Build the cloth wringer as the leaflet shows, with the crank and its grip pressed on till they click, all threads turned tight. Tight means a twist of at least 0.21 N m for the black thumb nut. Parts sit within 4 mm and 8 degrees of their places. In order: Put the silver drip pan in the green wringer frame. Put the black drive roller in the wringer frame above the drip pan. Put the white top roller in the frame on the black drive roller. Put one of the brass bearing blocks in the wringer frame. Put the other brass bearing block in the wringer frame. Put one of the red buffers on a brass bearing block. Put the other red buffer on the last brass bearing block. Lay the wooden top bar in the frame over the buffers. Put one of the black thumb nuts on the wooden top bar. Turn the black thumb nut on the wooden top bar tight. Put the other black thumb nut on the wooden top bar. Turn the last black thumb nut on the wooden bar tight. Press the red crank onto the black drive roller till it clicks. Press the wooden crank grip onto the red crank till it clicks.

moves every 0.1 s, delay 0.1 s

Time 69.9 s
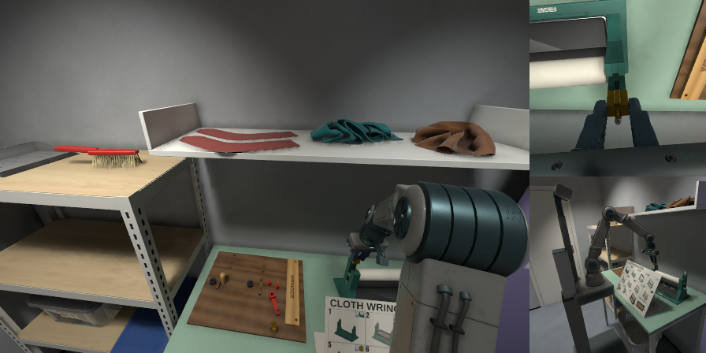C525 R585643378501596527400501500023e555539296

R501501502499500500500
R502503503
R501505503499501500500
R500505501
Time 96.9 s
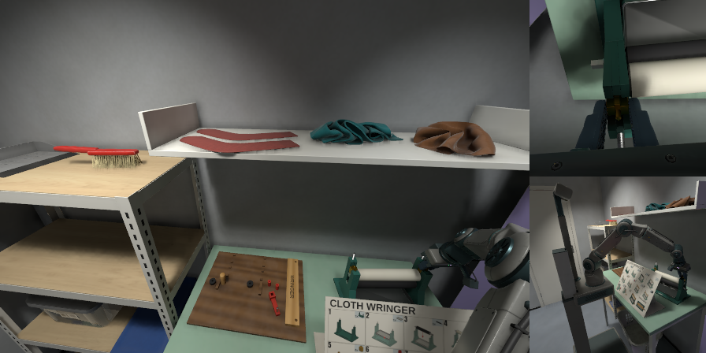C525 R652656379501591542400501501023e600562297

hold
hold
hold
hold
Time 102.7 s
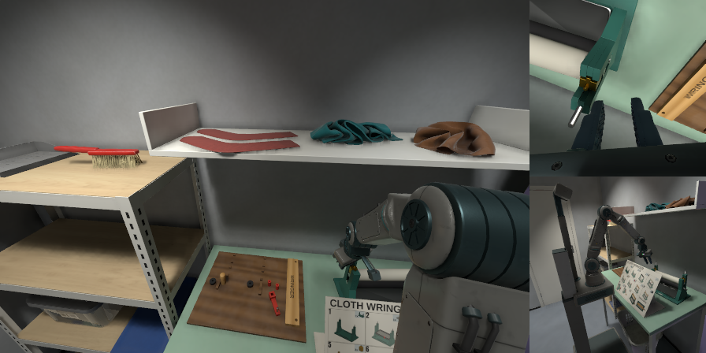C525 R568650377508592538409522466028e552537294

R439531515500487506500
R439531514500487508500
R438530513500488509500
R438530511499488510500
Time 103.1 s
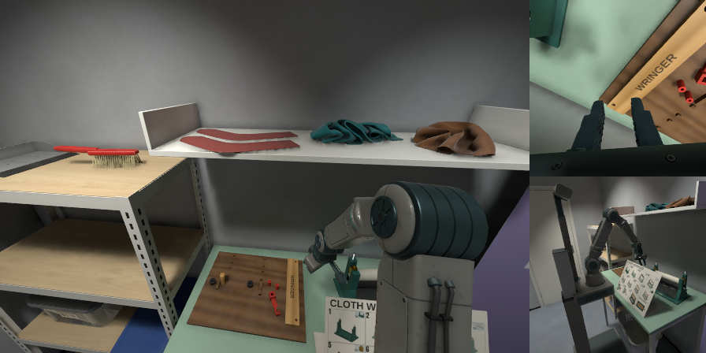C525 R542663383493593537415514449028e552544307

R439529511499490510500
R444529511499492509500
R452525509499494507500
R464519506499497504500
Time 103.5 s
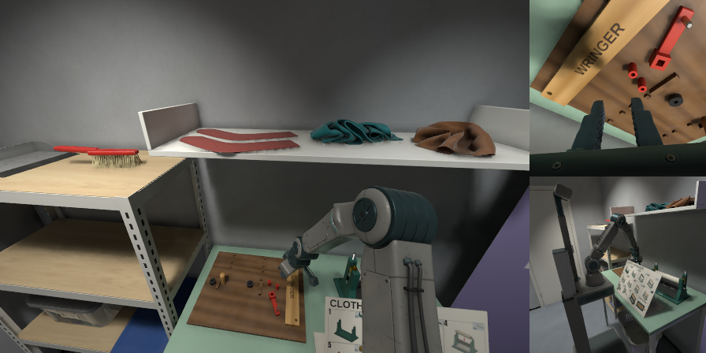C525 R517676388476591533422503437028e552555321

R479516504499499502500
R490516503
R498512502
R500505501
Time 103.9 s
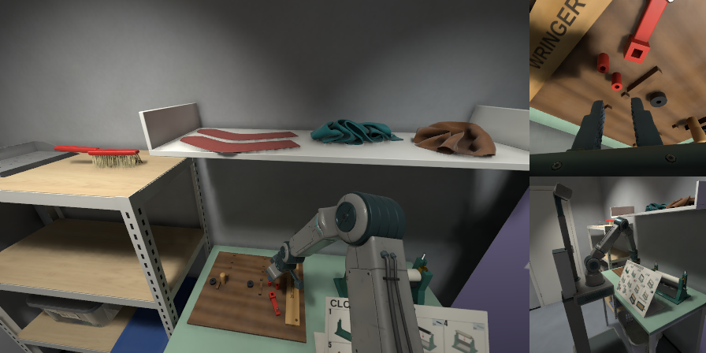C525 R508683390473591532423500436028e549560326

hold
hold
hold
R499509502
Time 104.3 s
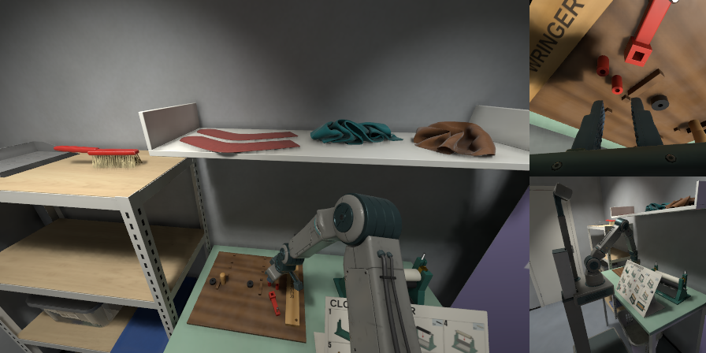C525 R508684390473591532423500436028e549560326

R497518504
R495524505
R495525505501500500500
R497522504
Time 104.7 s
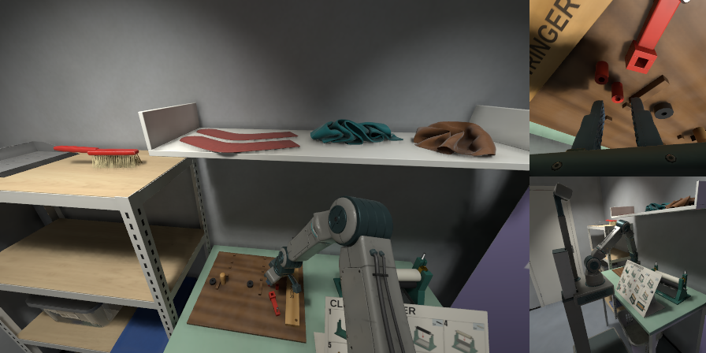C525 R507691392473591532423500436028e547567332

R498517502
R499509501
hold
hold
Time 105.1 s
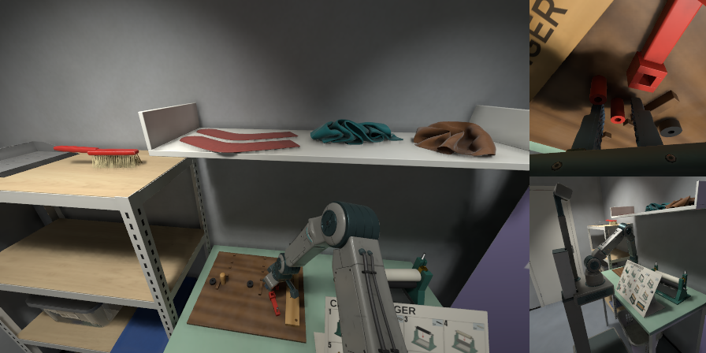C525 R506697393473591533423500436028e546570334

R500500500500500500472
hold
hold
hold
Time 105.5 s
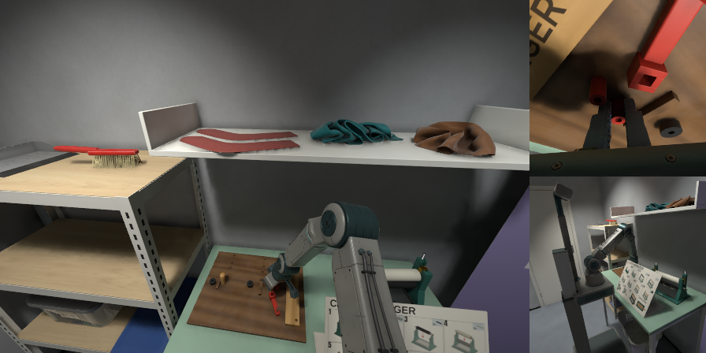C525 R506697393473591533423500436013e546570335

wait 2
R500490500
R501479500
R507468499500503499500
R516461498501506497500
